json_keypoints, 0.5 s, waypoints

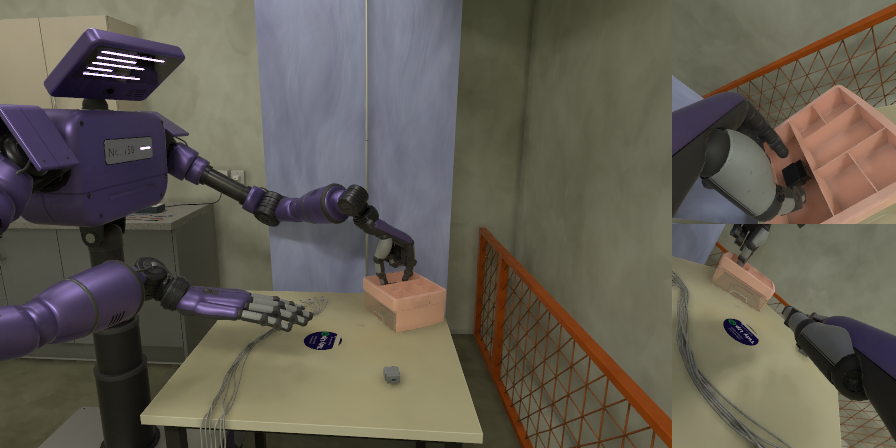R 560 -239 819, 32 8 -94, 91 24 33, 52, tips 97 182 130, 46 251 169, 7 269 178, -30 253 170, -70 215 149. L 974 210 867, 1 -1 -100, -87 -49 -1, 36, tips 26 -38 218, 27 -126 220, 11 -76 130, -17 -70 116, -37 -68 104. Camera 920 -1317 1430, -10 97 -23, 99 10 -2
{"right": {"points": [521.7, -249.1, 931.8, 527.3, -247.6, 806.6, 593.1, -230.3, 830.6], "thumb": [96.8, 181.7, 129.9], "index": [46.5, 251.3, 169.2], "middle": [7.1, 268.9, 178.3], "ring": [-30.4, 253.5, 170.3], "little": [-70.2, 214.8, 149.4]}, "left": {"points": [973.1, 210.8, 986.8, 949.7, 196.4, 866.7, 998.7, 223.9, 867.0], "thumb": [26.1, -38.3, 217.7], "index": [26.5, -125.6, 219.7], "middle": [11.2, -75.9, 129.9], "ring": [-17.0, -70.3, 116.0], "little": [-37.0, -68.4, 104.1]}}

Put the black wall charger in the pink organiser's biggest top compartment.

{"right": {"points": [521.4, -249.1, 931.8, 527.1, -247.5, 806.6, 592.7, -230.2, 830.5], "thumb": [96.8, 181.7, 130.0], "index": [46.5, 251.4, 169.1], "little": [-70.2, 214.9, 149.2]}, "left": {"points": [980.7, 184.5, 1061.1, 956.2, 169.9, 941.1, 1005.6, 197.6, 941.0], "thumb": [26.0, -38.2, 217.7], "index": [25.7, -125.1, 219.6], "middle": [11.1, -76.1, 130.2], "ring": [-17.0, -70.5, 115.2], "little": [-36.6, -68.3, 104.1]}}
